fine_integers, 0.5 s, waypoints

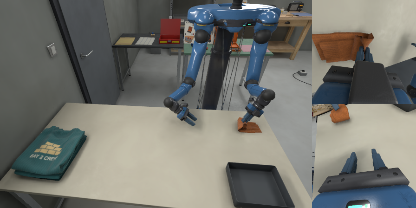R 553 -269 56, 26 81 -53, 95 -30 0, 45. L 535 76 68, 15 -43 -89, -12 -90 42, 7. Base. Camera 1444 -433 907, -78 -9 -62, -9 100 -3
55283,-26859,5624,-18881,-13824,-10479,4542,53498,7617,6759,26863,-1228,2380,731,0,0,0

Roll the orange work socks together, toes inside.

55272,-26863,5623,-18882,-13825,-10479,4542,53472,9066,6753,25935,-791,2209,789,-3,6,0
